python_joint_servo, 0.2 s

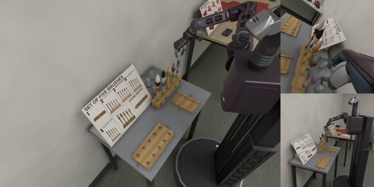R joints 68 110 -87 116 117 -39 -42, 320 -395 261, 0 5 -100, 85 53 2, 9, tips 13 24 104, 13 54 105, 6 37 53, -8 35 47, -18 35 43. Torso joints 740. Base. Camera 347 572 1058, 16 -61 -77, -98 -17 -7
arm.servo_j([1.189, 1.922, -1.517, 2.027, 2.034, -0.689, -0.725])
arm.gripper.move(0.009)
arm.move_thumb(0.013, 0.024, 0.104)
arm.move_index(0.013, 0.054, 0.105)
arm.move_middle(0.006, 0.037, 0.053)
arm.move_ring(-0.008, 0.035, 0.047)
arm.move_little(-0.018, 0.035, 0.043)
torso.move(0.740)
base.move(0.000, 0.000, 0.000)

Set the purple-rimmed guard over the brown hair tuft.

arm.servo_j([1.178, 1.902, -1.568, 2.012, 2.034, -0.636, -0.757])
arm.gripper.move(0.000)
arm.move_thumb(0.014, 0.035, 0.100)
arm.move_index(0.015, 0.042, 0.102)
arm.move_middle(0.006, 0.038, 0.053)
arm.move_little(-0.018, 0.034, 0.044)
